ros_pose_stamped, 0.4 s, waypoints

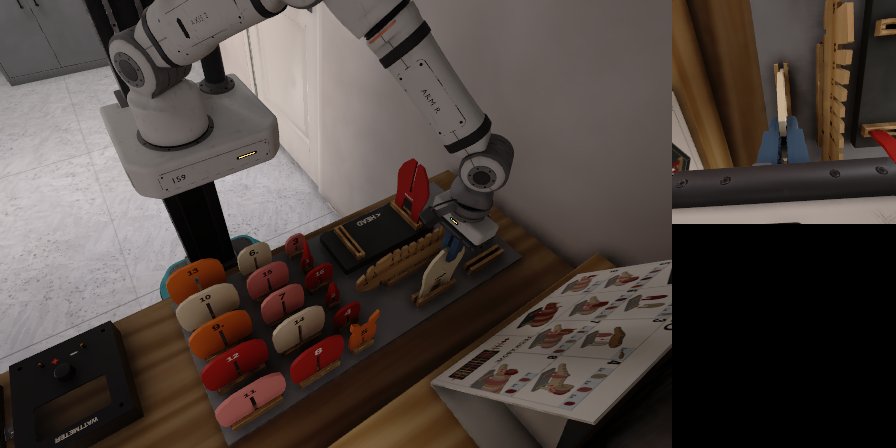R 608 337 916, 0 0 -100, -100 1 0, 6. Base. Camera 853 -107 1495, -55 38 -74, 55 84 3
pose: {position: {x: 0.6076, y: 0.3366, z: 0.9158}, orientation: {x: 0.704, y: -0.710, z: 0.000, w: 0.002}}
gripper: {position: 0.0055}
base: {forward: 0.0000, left: 0.0000, turn_left: 0.000}

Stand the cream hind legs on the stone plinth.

pose: {position: {x: 0.5935, y: 0.3301, z: 1.0280}, orientation: {x: 0.786, y: -0.618, z: 0.000, w: 0.000}}
gripper: {position: 0.0000}
base: {forward: -0.0001, left: 0.0000, turn_left: 0.000}
